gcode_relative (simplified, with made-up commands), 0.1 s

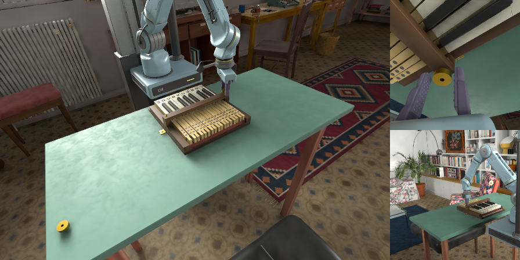R 509 103 91, -1 0 -100, -94 35 1, 39. Base. Camera 1089 -362 479, -68 37 -63, 53 85 -8

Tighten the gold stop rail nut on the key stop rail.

G91 G1 X0.9 Y-3.7 Z-0.3 A0.2 B-0.1 C12.2 S38.7
